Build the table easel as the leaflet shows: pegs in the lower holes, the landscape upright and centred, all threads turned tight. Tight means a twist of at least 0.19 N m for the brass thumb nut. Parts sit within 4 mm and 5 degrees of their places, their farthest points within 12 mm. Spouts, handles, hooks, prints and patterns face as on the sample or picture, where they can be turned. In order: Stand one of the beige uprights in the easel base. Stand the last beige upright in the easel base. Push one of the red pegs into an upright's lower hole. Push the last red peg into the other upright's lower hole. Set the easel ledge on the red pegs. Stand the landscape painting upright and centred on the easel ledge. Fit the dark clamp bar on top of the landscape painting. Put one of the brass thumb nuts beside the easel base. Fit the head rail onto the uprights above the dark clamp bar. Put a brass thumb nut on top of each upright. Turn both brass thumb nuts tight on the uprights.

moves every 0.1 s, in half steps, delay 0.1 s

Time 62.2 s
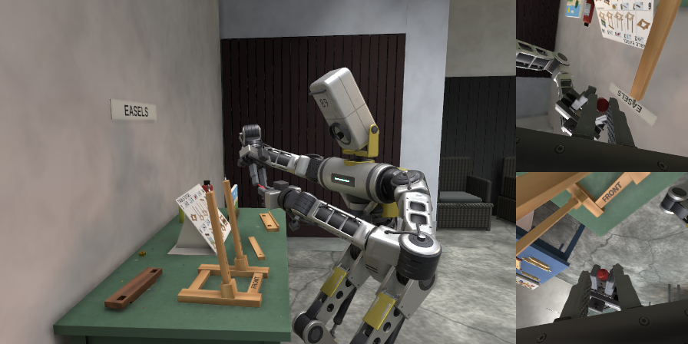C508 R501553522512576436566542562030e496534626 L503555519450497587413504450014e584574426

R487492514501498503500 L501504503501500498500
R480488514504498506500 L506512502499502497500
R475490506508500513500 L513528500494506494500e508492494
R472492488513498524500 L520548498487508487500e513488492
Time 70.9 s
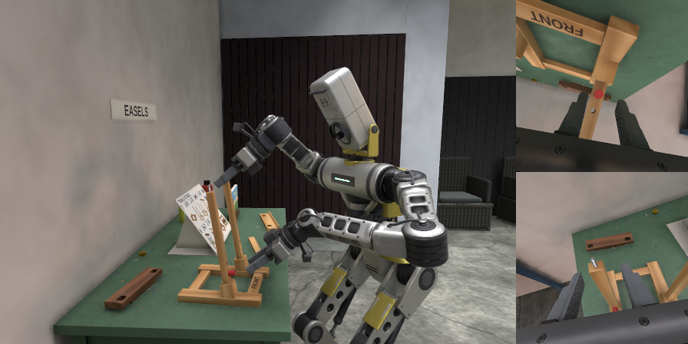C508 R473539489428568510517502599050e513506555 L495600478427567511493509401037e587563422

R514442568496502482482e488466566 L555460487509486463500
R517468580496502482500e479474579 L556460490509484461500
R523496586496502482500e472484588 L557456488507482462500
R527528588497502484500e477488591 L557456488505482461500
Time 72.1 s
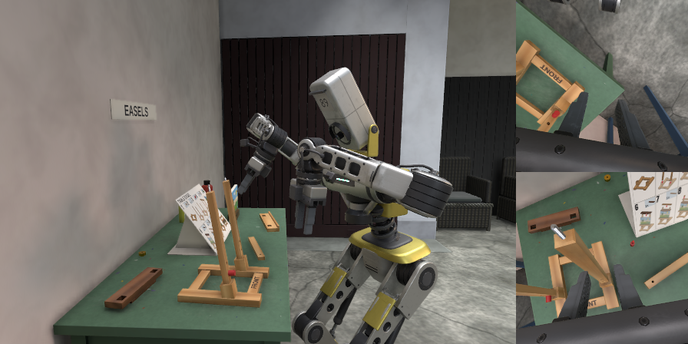C508 R485565537447584509522503598032e500507601 L531572470494600501541503409037e585539423

R501592553 L518486496498494489500e502474505
R495594551501502496500e475554536 L510494497498498493500
R489594549501502496500
R480594546501504498500
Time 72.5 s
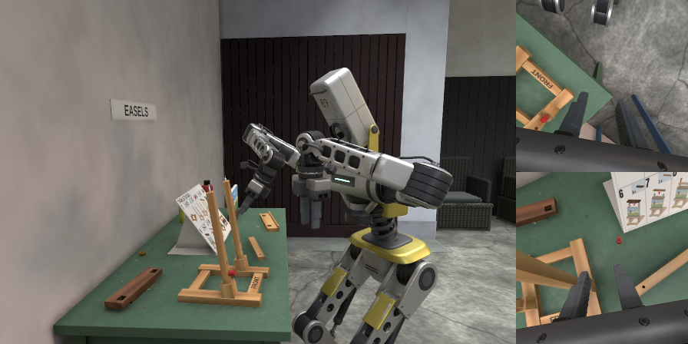C508 R484586548449585511524501597032e495519609 L533571470500600500544500410037e585535424

R474592544501504498500
R464590543
R455584537501502498500
R453572532501504498500
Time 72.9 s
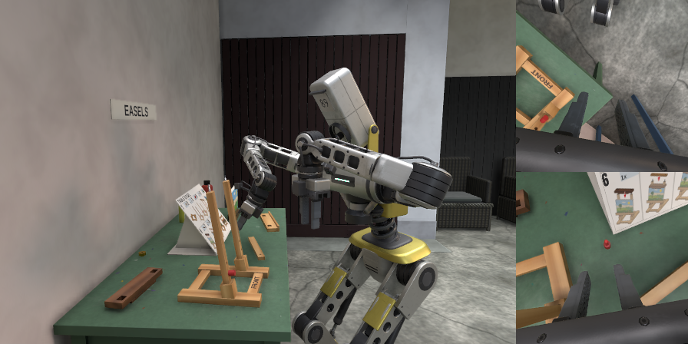C508 R476605557451586513526501596032e493531616 L533571470500600500544500410037e585535424

R454558524501504498500e496542524 L500500500
R465538515501502498500e497538514
R478522509e499526510
R488508504e501512504
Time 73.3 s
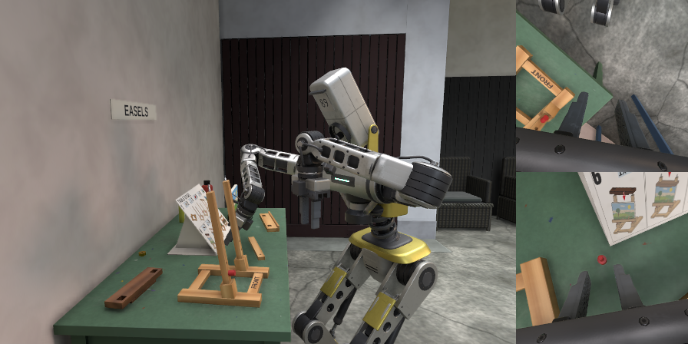C508 R469615561452587514528500596032e492538619 L533571470500600500544500410037e585535424

Re501504504
R500500500
hold
hold
hold
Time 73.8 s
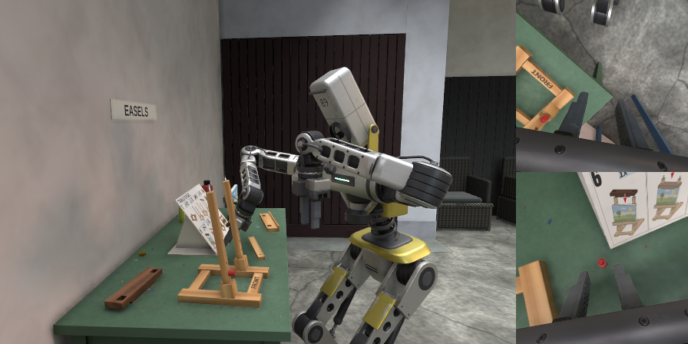C508 R468615561452587514528500596032e492539620 L533571470500600500544500410037e585535424

R501500498
hold
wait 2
R496504501
R493510502
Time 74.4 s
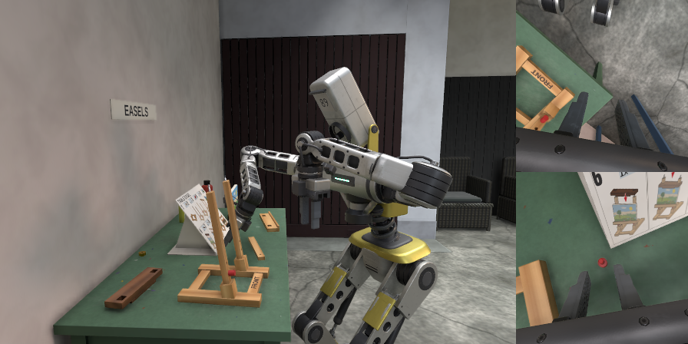C508 R468615561452587514528500596032e492539620 L533571470500600500544500410037e585535424

R489520502
R484528505
R482530504
R484528505
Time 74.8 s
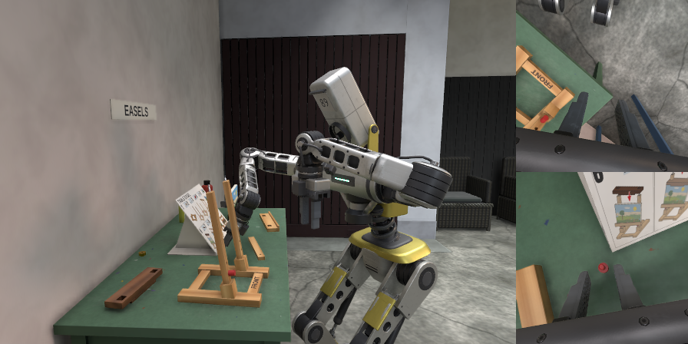C508 R465621562452587514528500596032e491542619 L533571470500600500544500410037e585535424

R489518502e499520502
R495510502e501518504
R497504501500502500500e501514504
Re499502502
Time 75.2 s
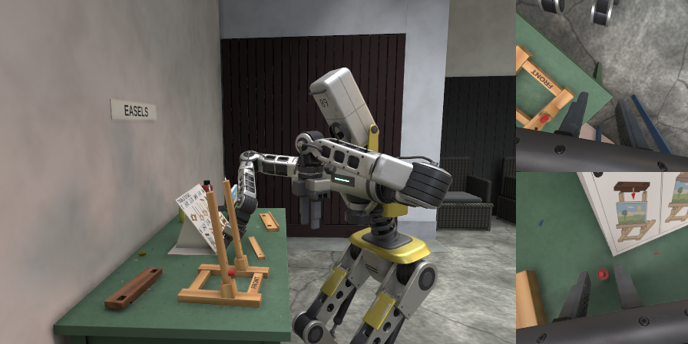C508 R463624562452587514529500596032e491545620 L533571470500600500544500410037e585535424

hold
R500500500500500500468
hold
hold
